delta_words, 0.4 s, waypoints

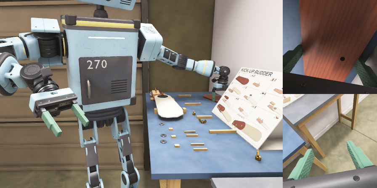R -189 184 431, 65 57 -50, -60 -1 -80, 70. L 569 336 1209, 0 100 -1, 99 0 13, 106. Base. Camera 348, 0 23 97, 100 2 0

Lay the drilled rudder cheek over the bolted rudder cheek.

R right 0 L left 1 up 7 tipaway 0 close 12 B500500500
